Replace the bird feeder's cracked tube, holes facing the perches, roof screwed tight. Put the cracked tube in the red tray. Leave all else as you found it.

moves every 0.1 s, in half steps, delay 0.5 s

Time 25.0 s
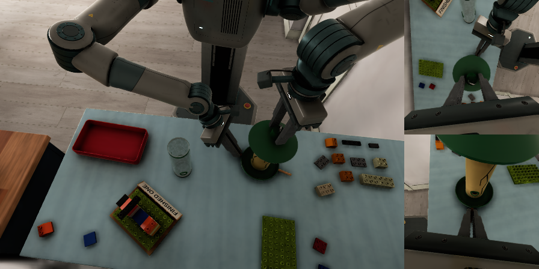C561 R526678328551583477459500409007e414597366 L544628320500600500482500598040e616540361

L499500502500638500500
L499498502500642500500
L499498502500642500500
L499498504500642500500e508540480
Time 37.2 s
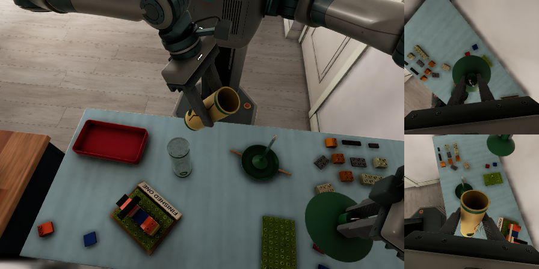C561 R500615326533593483453500412059e404565379 L566615264500600500436500423031e602568339

R361564522515486547500e489510503
R361562522515486547500e489510503
R360562519513486546500e486514504
R362560520513486546500e489514503
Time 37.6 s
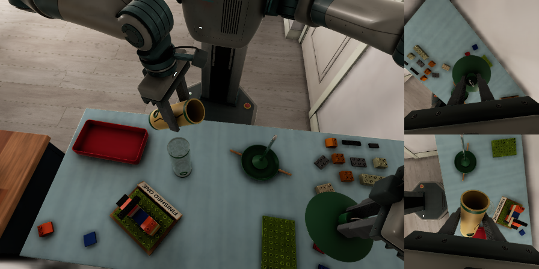C561 R478626329511599496461500408059e400567380 L566615264500600500436500423031e603568339

R364558518511486545500e496496505
R369554518511486545500e501492503
R384546516508488540500e500498500
R403540514506490533500e497512497
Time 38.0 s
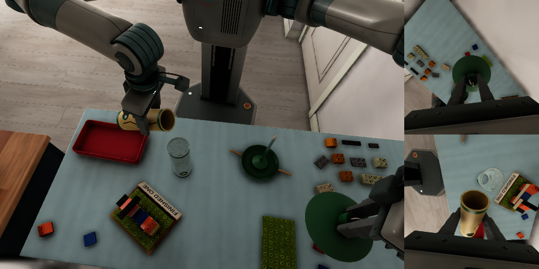C561 R455638333485599505469500405059e398568381 L566615264500600500436500423031e603568339

R430528510503492524500e497514497
R452518506503494516500
R474508504501498509500
hold
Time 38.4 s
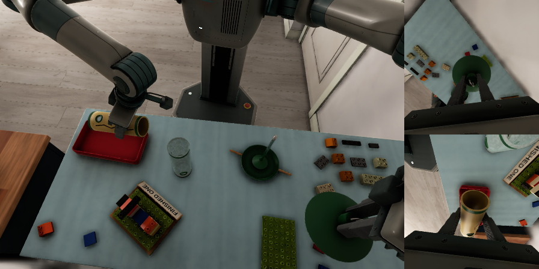C561 R432648336460591510476500403059e396568383 L566615264500600500436500423031e602568339

R497498503499500502500
hold
hold
hold
